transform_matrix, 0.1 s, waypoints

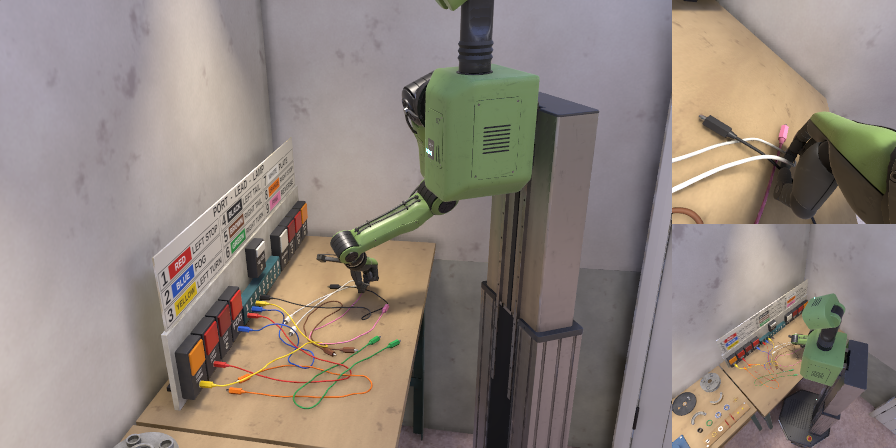R 163 -408 9, -13 4 -99, -60 -80 4, 0, tips 18 39 107, 19 52 108, 7 45 65, -10 42 58. Base. Camera 595 1093 877, -21 -90 -39, -97 25 -4
matrix: 0.788 -0.603 -0.127 0.163 -0.602 -0.797 0.044 -0.408 -0.128 0.042 -0.991 0.009; gripper: 0.000; thumb: 0.018 0.039 0.107; index: 0.019 0.052 0.108; middle: 0.007 0.045 0.065; ring: -0.010 0.042 0.058
base: 0.000 0.000 0.000

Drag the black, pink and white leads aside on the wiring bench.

matrix: 0.781 -0.609 -0.138 0.153 -0.608 -0.792 0.051 -0.403 -0.140 0.044 -0.989 0.003; thumb: 0.018 0.043 0.104; index: 0.020 0.048 0.106
base: 0.000 0.000 0.001
